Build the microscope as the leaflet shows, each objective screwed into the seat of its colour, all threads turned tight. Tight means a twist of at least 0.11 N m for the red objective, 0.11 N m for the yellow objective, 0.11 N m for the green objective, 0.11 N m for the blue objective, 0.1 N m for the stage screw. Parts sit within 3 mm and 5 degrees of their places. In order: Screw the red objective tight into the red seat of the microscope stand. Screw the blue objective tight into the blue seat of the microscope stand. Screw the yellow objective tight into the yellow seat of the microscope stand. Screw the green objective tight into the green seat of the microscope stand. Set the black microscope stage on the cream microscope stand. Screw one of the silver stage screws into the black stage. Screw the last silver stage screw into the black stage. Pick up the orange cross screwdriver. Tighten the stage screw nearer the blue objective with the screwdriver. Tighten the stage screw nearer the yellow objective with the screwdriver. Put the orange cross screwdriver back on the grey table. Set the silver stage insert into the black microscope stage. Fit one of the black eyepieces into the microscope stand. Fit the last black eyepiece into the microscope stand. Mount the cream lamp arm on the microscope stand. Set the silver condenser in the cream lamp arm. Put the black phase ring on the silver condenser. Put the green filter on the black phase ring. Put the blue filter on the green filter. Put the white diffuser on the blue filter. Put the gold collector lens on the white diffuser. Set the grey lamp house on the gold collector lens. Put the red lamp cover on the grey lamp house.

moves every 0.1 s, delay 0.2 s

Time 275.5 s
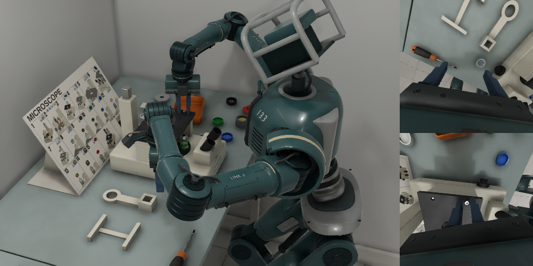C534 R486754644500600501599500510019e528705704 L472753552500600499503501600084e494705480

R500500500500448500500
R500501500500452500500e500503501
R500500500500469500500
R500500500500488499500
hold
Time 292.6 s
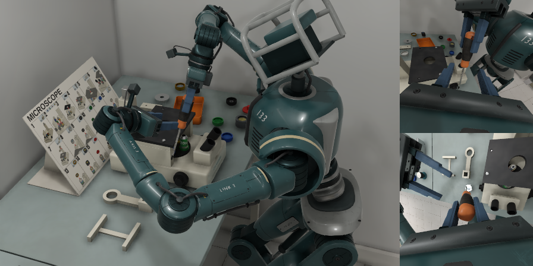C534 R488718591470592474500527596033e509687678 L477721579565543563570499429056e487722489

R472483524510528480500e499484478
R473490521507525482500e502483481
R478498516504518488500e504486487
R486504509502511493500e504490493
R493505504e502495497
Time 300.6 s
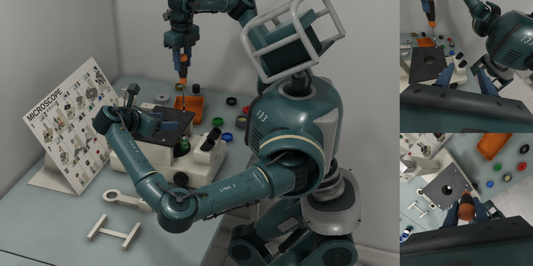C534 R486713644499600502569499573033e533682697 L477721579565543563570499429056e487722489

hold
hold
R500500500500504499500
R500502500500512500500
R500503500501517500500
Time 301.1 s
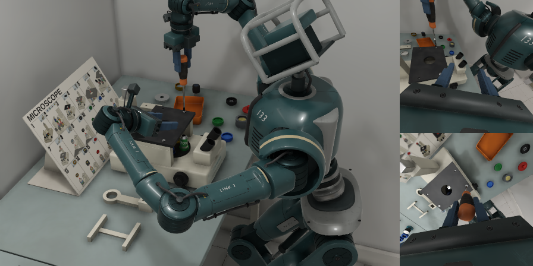C534 R486714644499600502569499572033e533682697 L477721579565543563570499429056e487722489

R501503500500518500500
R501503500500518500500
R500503500500519500500
R500503500500519499500
R500502500500518499500
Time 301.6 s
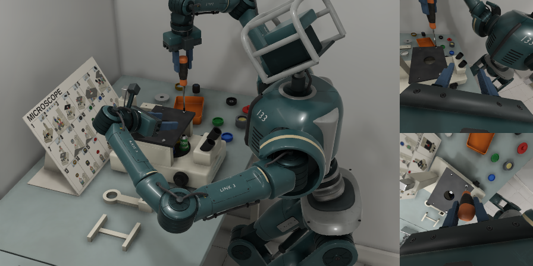C534 R486715644499600503588500548033e534681697 L477721579565543563570499429056e487722489

R501502500500518500500
R501502500500519500500
R501502500500519499500
R500503500500519499500
R501503499500519499500
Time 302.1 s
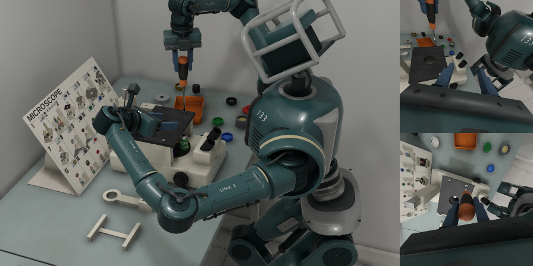C534 R486715644499600503599500515033e534680696 L477721579565543563570499429056e487722489

R501503499500518499500
R501503499500518499500
R501503500499518499500
R501502500499519499500
R500503499499519499500
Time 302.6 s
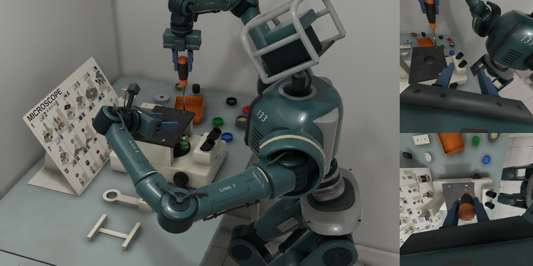C534 R486715644500600503598501481033e535679696 L477721579565543563570499429056e487722489

R500503499500519499500
R501503499500518499500
R501502499499518499500
R501503499499519499500
R500503499499517499500
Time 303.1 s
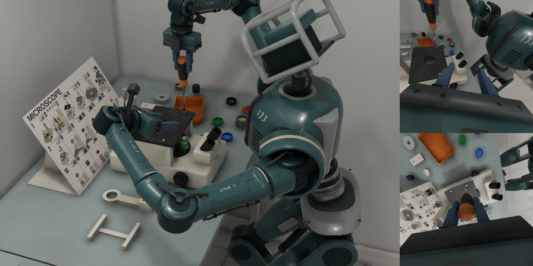C534 R486715644500600503586502450033e536678695 L477721579565543563570499429056e487722489

R500500500500500500500
hold
hold
hold
hold
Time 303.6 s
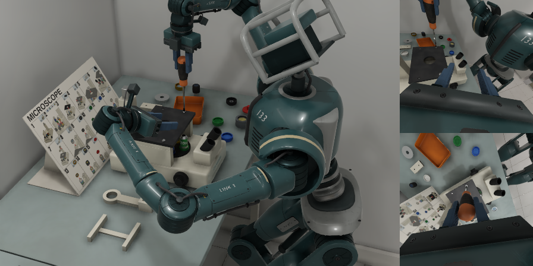C534 R486715644500600503581502441033e536677695 L477721579565543563570499429056e487722489

R500498500
R500490498500498500500
R501482495501494500500
R502483486503485501500
R503489476505476501500
R504496469506467502500e488488481
R503500466506461503500e488490482
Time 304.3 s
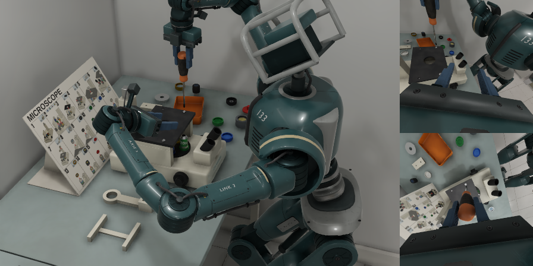C534 R486709641499600505586503450033e535675692 L477721579565543563570499429056e487722489

R503502466506458505500e488494484
R502504468505458505500e488498487
R501504470504458506500e490500491
R501505470503458507500e490502494
R501505469502458508500e490505496
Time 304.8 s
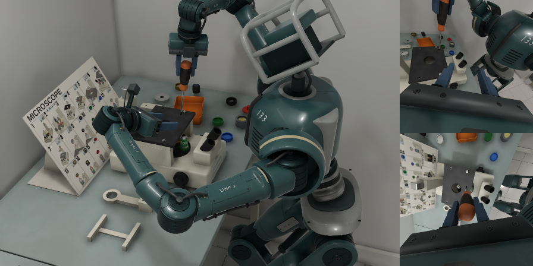C534 R488709624486598512598511518033e528671683 L477721579565543563570498429056e487723489

R501506469501458508500e489507498
R501507468499459507500e488510499
R502509465498458507500e486512499
R502511463497460507500e484515498
R502513463496462507500e482516497 L501501501
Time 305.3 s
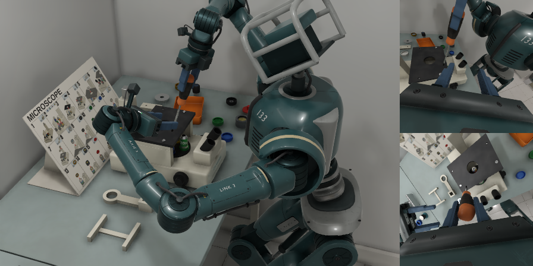C534 R488712607469595497555521581033e522674681 L477721579565543563570499429056e487722489

R500513470497471505500 L506504505
R499512480498482503500 L511507510
R500508490499491501500 L514509513
L514509514
L514510515
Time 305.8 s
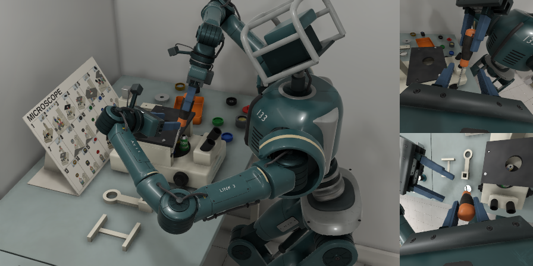C534 R489719591468591474499527596033e514681679 L479722581565543563570499429056e487723489

L514510514
L513509513
L511507510
L506504506
hold
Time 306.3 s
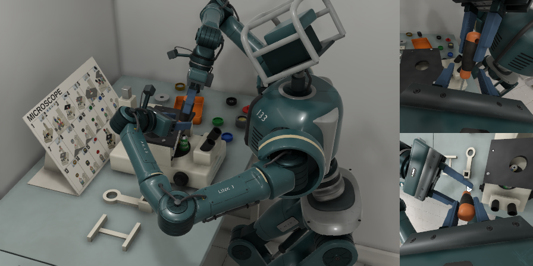C534 R489720590469591473496528596033e514681679 L487727588565543563570499429056e486726490

hold
hold
L500500500500500500460
L500500500500500500460
L500500500500500500460
L500500500500500500460
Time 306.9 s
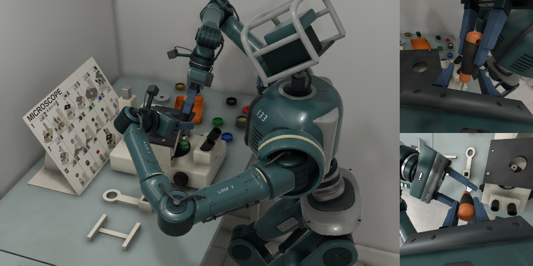C534 R489720590469591473496528596033e514681679 L488728590565543563570499429054e486726491

L500500500500500500464
hold
R500500499499500500500
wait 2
R500499500
hold
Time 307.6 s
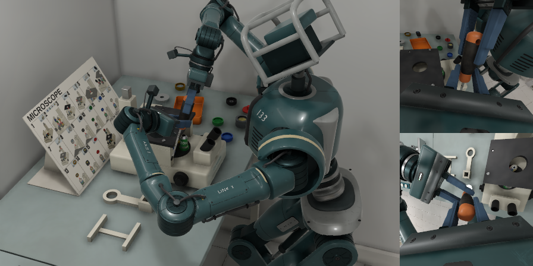C534 R489720590469591473497528596033e514681679 L488728590565543563570498429028e486726491

hold
R500500500500500500525
hold
hold
hold
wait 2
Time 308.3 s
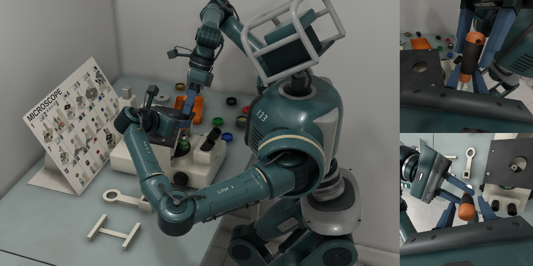C534 R489720590469591473497528596057e514681679 L488728590565543563570499429028e486727491

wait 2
R504489503
R508477507
R511470510
R511469511
R509472516501501498500e514492507
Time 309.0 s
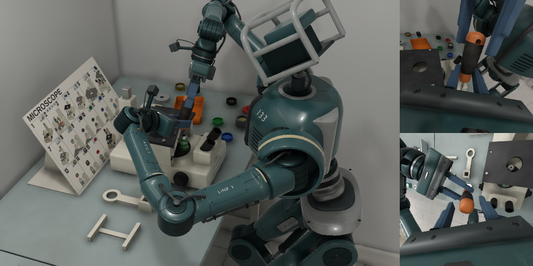C534 R491713592469591472497528596058e515680680 L488728590565543563570499429028e486727491

R506478523503503497500e514494509
R502489535505505495500e513500514
R499499544506507492500e512507518 L500497500500499500500
R497514547508510490500e510512519 L499487500498494501500
R497527543509511489500e506515517 L498473499497488502500
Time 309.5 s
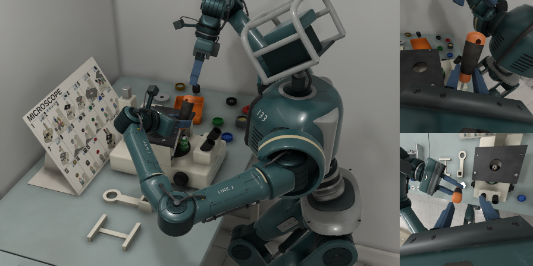C534 R494703605473594479503523597058e522677685 L488728590565543563570499429028e486726491

R498538535509512488500e502516514 L497460496495480504500
R499545528508512487500e498517511 L495453490493472505500
R500548519506511488500e495517508 L495456481492468505500
R501547512505509490500e493517505 L495466472491468504500
R500539506504506493500e493514503 L494482462490466502500
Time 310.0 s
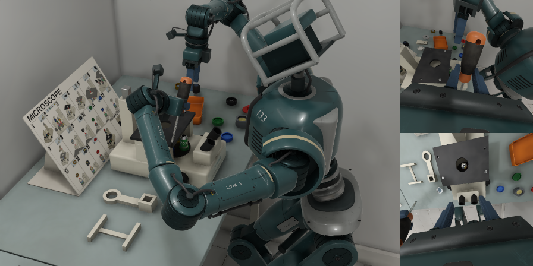C534 R493720624491600496527506596058e525685693 L486710587537553577590499457028e491714483

R500526502502503496500e495509501 L493497455489463501500
R500513500 L493511451488460499500
L494521451487458498500
R500500500500500500500 L494528454488457496500
R500500500 L494532456488456494500
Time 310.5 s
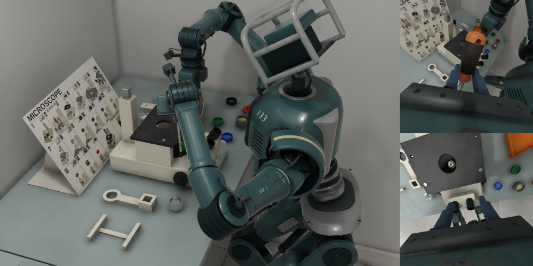C534 R494735627500600501534499594058e522691695 L483707565484568571597499523028e512703464

L496534458490456491500e514498494
L497536460491456490500e507495499
L499537463492457489500e500495501
L500539465494457488500e495496504
L502540468496457487500
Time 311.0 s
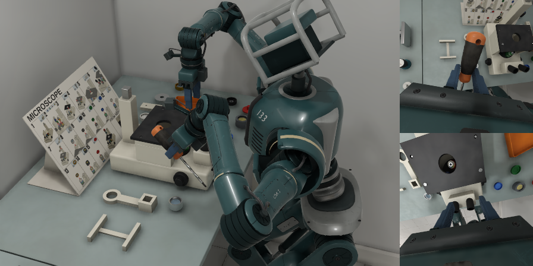C534 R494735627500600501534499594058e522691695 L481724542453583528551500586028e524703457

L503542470498456487500
L504544472501457487500
L505546475503457487500
L505548477505457488500
L504551480506457489500e502516496
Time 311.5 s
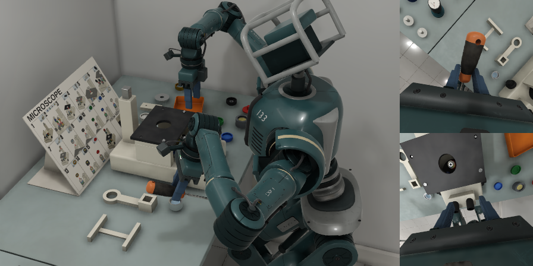C534 R494735627500600501534499594058e522691695 L482747526467594491475500597028e520704458

L504552484507459491500e505516495
L504552488508463492500
L503553492508467494500
L501549495507472496500
L501538497505480498500
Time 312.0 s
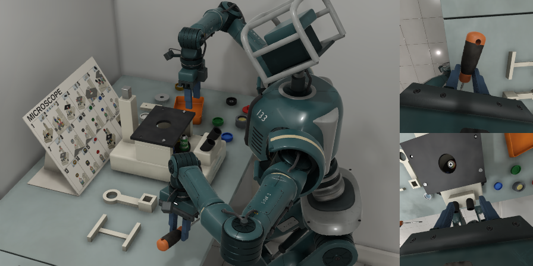C534 R494735627500600501534499594058e522691695 L485775516494599488416501555028e522714456

L500525499504488499500
L500512500502495500500
L500503500
L500500501500500500500
hold
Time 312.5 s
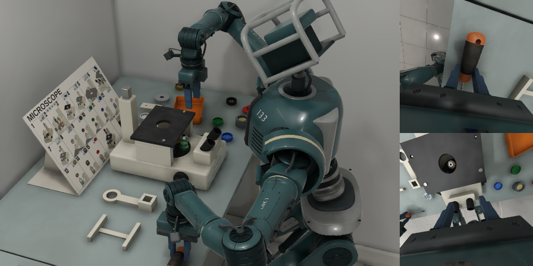C534 R494735627500600501534499594058e522691695 L485790515499600494405501531028e523719455

hold
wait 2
L500501500
L500503500501499500500
L500505499
L500505499
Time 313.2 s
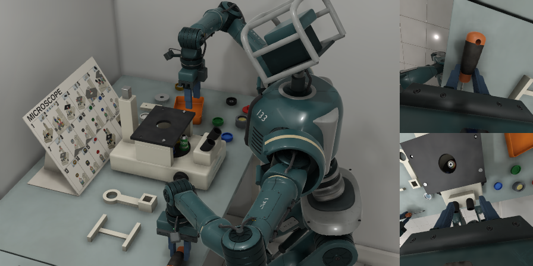C534 R494735627500600501534499594058e522691695 L485790516499600494405501531028e523720455

L500505500501500500500
L500505500
L500504500
L500502500
hold
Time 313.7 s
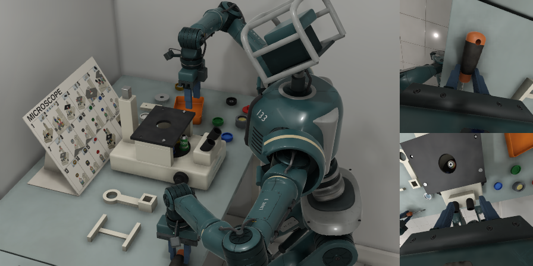C534 R494735627500600501534499594058e522691695 L485793515499600496405500530028e523720454

hold
L500500500500500500520
hold
hold
hold
hold
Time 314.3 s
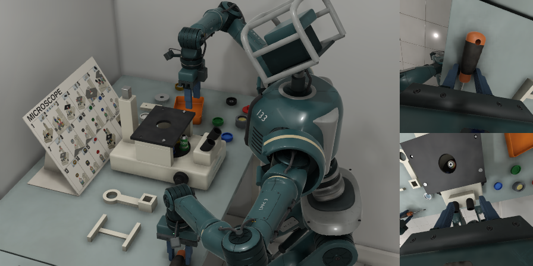C534 R494735627500600501534499594058e522691695 L485793515499600495405500530041e523720454

hold
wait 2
R494499511500503500522 L500487500
R487499523500506500500 L500474500
R480504535500509500500 L500462499500501500500
R476510541500512500500 L499455497501503500500
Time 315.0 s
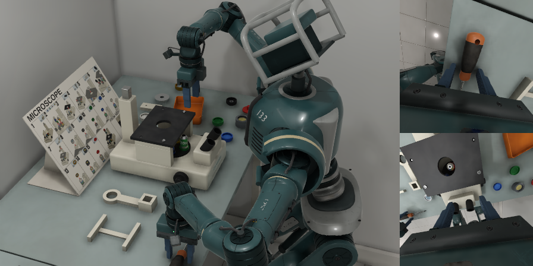C534 R492735630500600501537499593064e522692696 L485790515499600496405500530048e524720454

R476514545500515500500 L497449495502504499500e509489497
R477516546501517500500 L496447494502505499500e506487499
R478517545501518501500 L496449493501505499500
R480518543501518500500 L496455492501505499500
R482518542500518500500e513509509 L496469492
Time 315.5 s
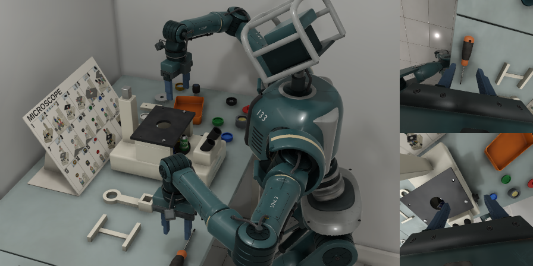C534 R480741652501600501559499581080e530700704 L484764513499600498407500536048e528715453

R483518540500519500500 L496484494
R485517538501518501500 L498495497500501500500
R486518538501518501500 L499498499
R487518537500518501500
R487519538500519500500
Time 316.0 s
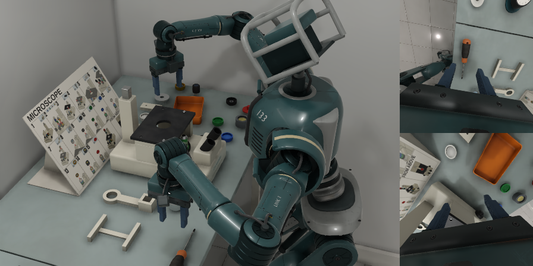C534 R471750673501600501582499557080e535705708 L482753510500600499408500540048e529713453

R487519538501518500500
R488520538501518500500
R489521539500518501500
R490522540500519501500
R491524541500518500500e497504499
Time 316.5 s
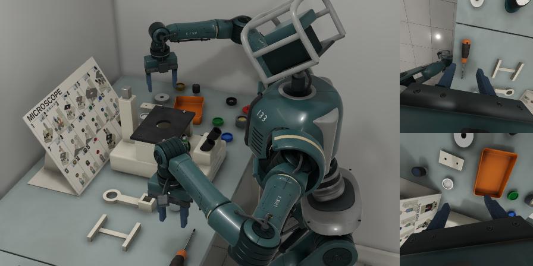C534 R464761693501600501596499526080e537710710 L482753510500600499408500540048e529713453

R492525542500518500500
R493527543501517501500
R495529543501516501500
R496531542500514500500
R498530537500512500500
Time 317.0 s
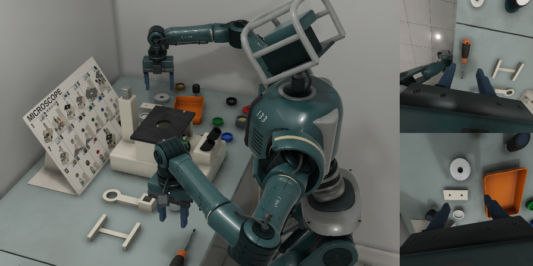C534 R460774716500600501600500494080e535714710 L482753510500600499408500540048e529713453

R500525527500509500500
R501518516501505501500
R500510507501502501500
hold
R500500499500500500500
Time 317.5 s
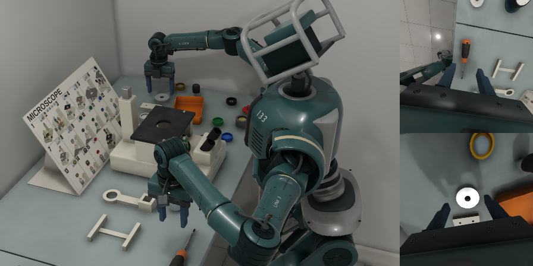C534 R460787731500600501597500477080e530720708 L482753510500600499408500540048e529713453

hold
hold
hold
R501506499500500499500
R503511498500501499500
R502512498
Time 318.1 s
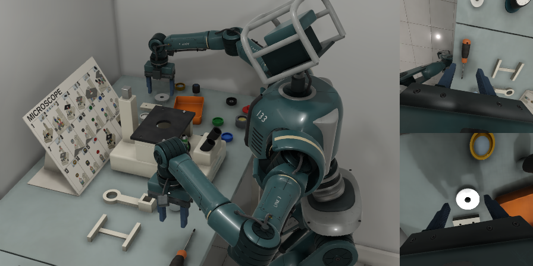C534 R460787731500600501597500477080e530720708 L482753510500600499408500540048e529713453

R501509500
R500505500
hold
hold
hold
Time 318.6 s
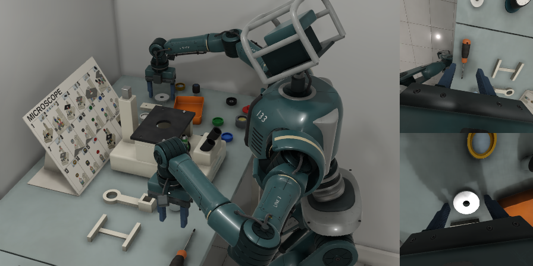C534 R460792730501600501597499476080e530722708 L482753510500600499408500540048e529713453

R500500500500500500460
R500500500500500500460
R500500500500500500460
R500500500500500500460
R500500500500500500460
R500500500500500500490
R500500500500500500490
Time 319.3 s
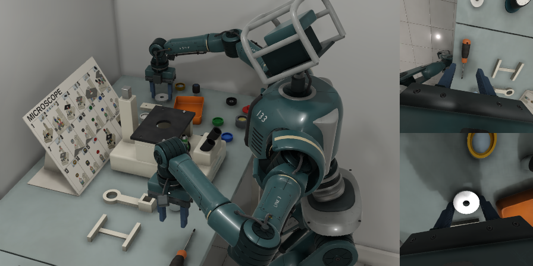C534 R460792730501600501597499476057e530722708 L482753510500600499408500540048e529713453

R500500500500500500490
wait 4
R501487498500498500500
R501473493500496500500
R502464481500493500500
R503462469500490499500
R503463460500486499500e511483503
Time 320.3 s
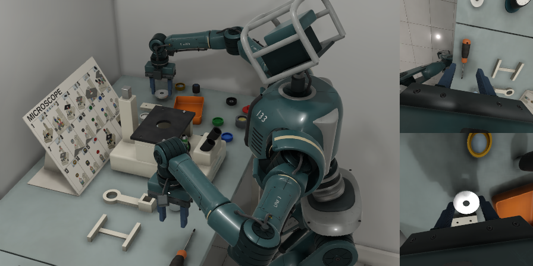C534 R461785728501600501598499480057e532720708 L482753510500600499408500540048e529713453

R504466455500484500500
R504469452499482500500
R505472452499481499500
R504475453499481499500
R504477453500481499500
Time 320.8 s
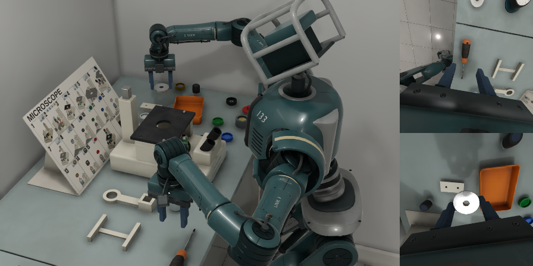C534 R463767706501600501600499508057e537713710 L482753510500600499408500540048e528713453

R504478454500481500500
R504480454499481500500
R504481454499481499500
R504482454499481499500e486487491
R504483453499481500500e485485489
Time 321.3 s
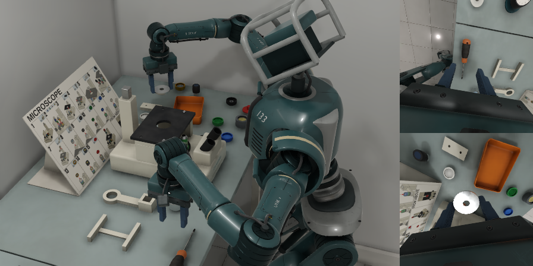C534 R465755681501600501591498542057e534708708 L482753510500600499408500540048e528713453

R504484451499481500500
R505485448500481500500
R505486446500481500500
R505488446499482500500
R505492445499484499500
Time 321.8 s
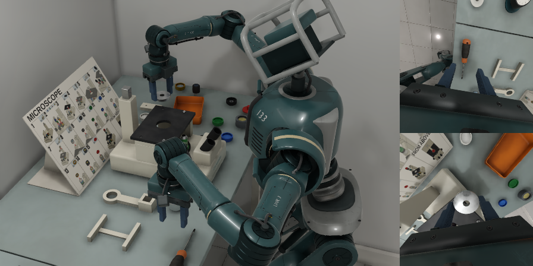C534 R467746655501600502571498570057e526702702 L482753510500600499408500540048e529713453

R505499448499487499500e476490475
R504505455500489500500
R503511470500492500500
R501514484499495500500
R500510494
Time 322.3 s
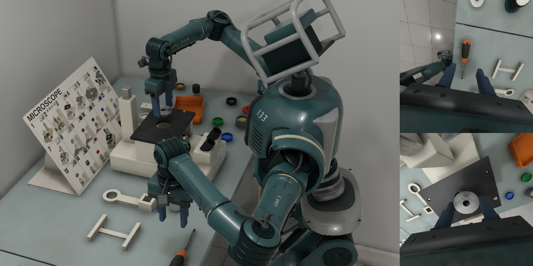C534 R470745629501600502551498586057e513697690 L482753510500600499408500540048e529713453

hold
hold
R500500501
hold
hold
hold
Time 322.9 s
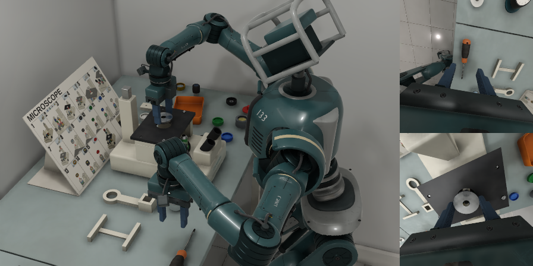C534 R470749626501600501548498588057e511698688 L482753510500600499408500540048e529713453

R500504501
R500507501500500501500
R499508501
R499507501
R500507500
R500506500
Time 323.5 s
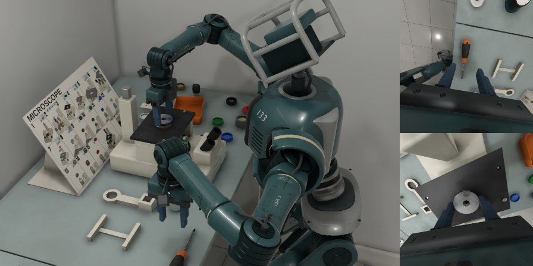C534 R470751627501600501548499588057e511700689 L482753510500600499408500540048e529713453

R500506500
R500506500
hold
hold
R500502500500500500513
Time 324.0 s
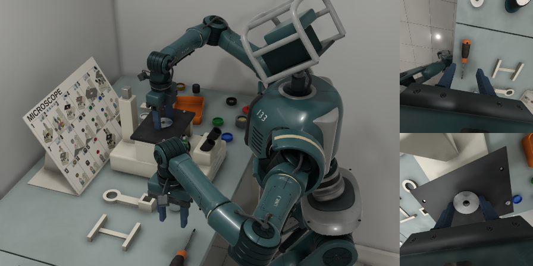C534 R470754627501600501548499588057e511701689 L482753510500600499408500540048e529713453

hold
hold
hold
hold
hold
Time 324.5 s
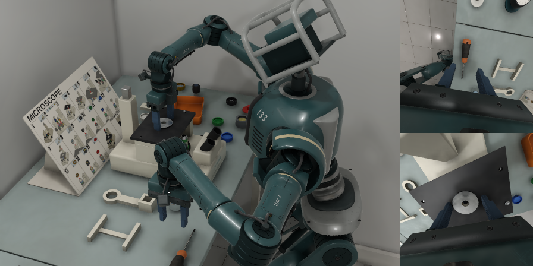C534 R470754627500600501548499588069e511701689 L482753510500600499408500540048e529713453

hold
R499488499501506500500
R499472500501515501500
R497459505502527502500e507475495
R495455511503538503500
R492459517504544503500
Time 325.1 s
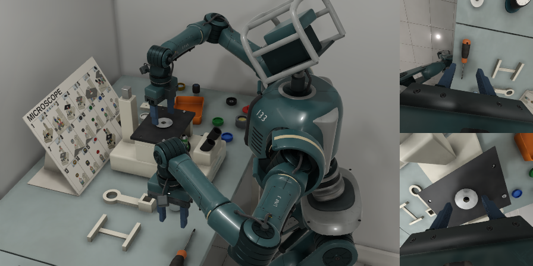C534 R470747627499600502561499580070e511699688 L482753510500600499408500540048e529713453

R491467522504545502500
R489478527504545501500
R487486530505546501500
R487495531505546500500e503492497
R487501530505545499500
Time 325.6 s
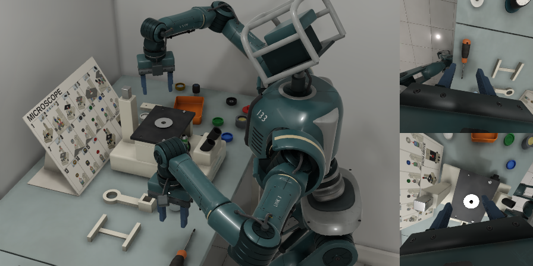C534 R465729638500599510599499511070e515688687 L482753510500600499408500540048e529713453

R488504529505545499500
R489508527505545498500e498496495
R490510526504545497500e498494493
R490510524504545497500e496499494
R490512523503545497500e493505496
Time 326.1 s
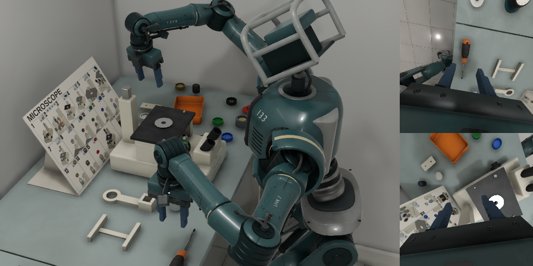C534 R458731654513598514575500433070e515685685 L482753510500600499408500540048e529713453

R491513522502544496500
R491513522501545495500
R490514521501545495500
R490515520500545496500
R490515519499545496500
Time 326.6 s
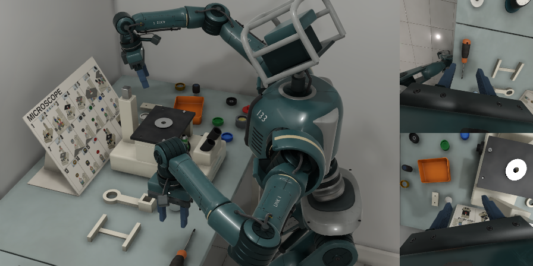C534 R453737666527596501500501400070e512688683 L482753510500600499408500540048e529713453

R489516519498545496500
R488517519498545497500
R487517519498545497500
R487517520497545497500
R486519521496546498500
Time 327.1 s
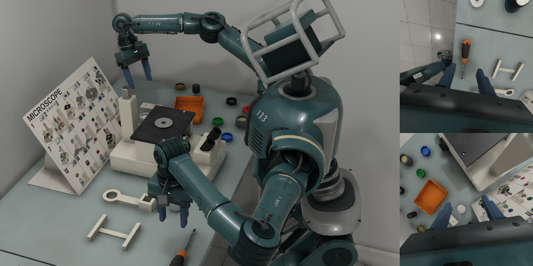C534 R448746676523594476426501433070e510697685 L482753510500600499408500540048e529713453

R485520522496545499500
R484521523496545500500
R483521524496545501500
R483524526496546501500
R482526528496545502500
